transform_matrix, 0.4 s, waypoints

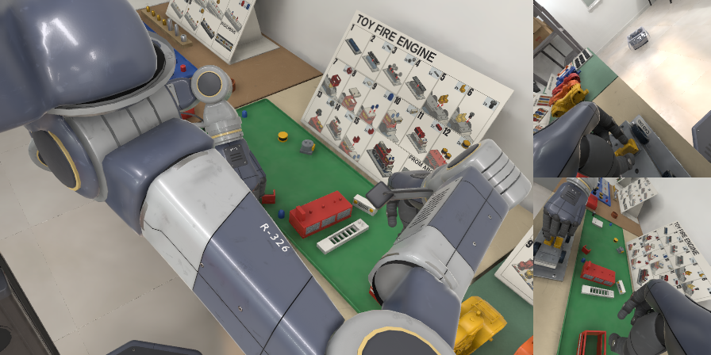R 443 -289 191, 0 0 -100, 47 88 0, 11, tips 15 28 124, 15 66 125, 6 43 74, -10 40 66, -21 39 60. L 307 -37 88, -3 -6 -100, 18 98 -6, 6, tips 15 -32 125, 16 -61 126, 7 -44 68, -10 -41 61, -22 -40 55. Base. Camera -5 -564 748, 43 59 -68, 81 -58 1
right matrix: -0.885 0.467 -0.003 0.443 0.466 0.885 0.003 -0.289 0.004 0.001 -1.000 0.191; gripper: 0.011; thumb: 0.015 0.028 0.124; index: 0.015 0.066 0.125; middle: 0.006 0.043 0.074; ring: -0.010 0.040 0.066; little: -0.021 0.039 0.060
left matrix: -0.984 0.177 -0.027 0.307 0.178 0.982 -0.060 -0.037 0.016 -0.063 -0.998 0.088; gripper: 0.006; thumb: 0.015 -0.032 0.125; index: 0.016 -0.061 0.126; middle: 0.007 -0.044 0.068; ring: -0.010 -0.041 0.061; little: -0.022 -0.040 0.055
base: 0.000 0.000 0.000

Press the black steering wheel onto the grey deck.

right matrix: -0.885 0.466 -0.003 0.443 0.466 0.885 0.003 -0.289 0.004 0.001 -1.000 0.191; thumb: 0.015 0.029 0.124; index: 0.015 0.065 0.125; middle: 0.007 0.043 0.073; little: -0.021 0.039 0.059
left matrix: -0.986 0.166 -0.028 0.307 0.167 0.984 -0.064 -0.037 0.017 -0.067 -0.998 0.091; gripper: 0.004; index: 0.016 -0.062 0.125; middle: 0.007 -0.043 0.073; ring: -0.010 -0.040 0.066; little: -0.022 -0.040 0.059
base: 0.000 0.000 -0.001
